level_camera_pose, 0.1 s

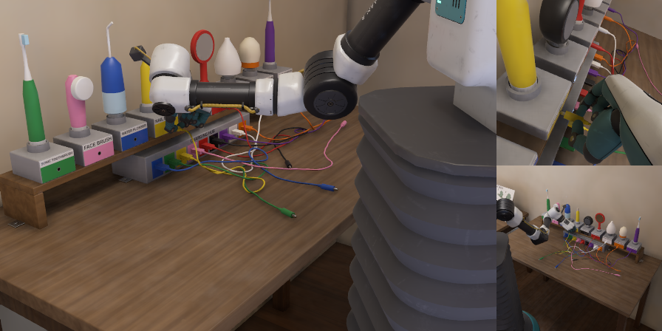R -162 437 1285, -29 93 20, 57 0 82, 0, tips 17 34 107, 19 53 109, 6 45 62, -11 44 55, -22 42 50. Base. Camera 533, 0 38 93, 100 1 0
R460609571471593520557500582000t500500500i500500500m500500500r500500500l500500500 B500500500

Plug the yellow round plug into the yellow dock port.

R459609571470593521557500582000t503520487i505478483l501499500
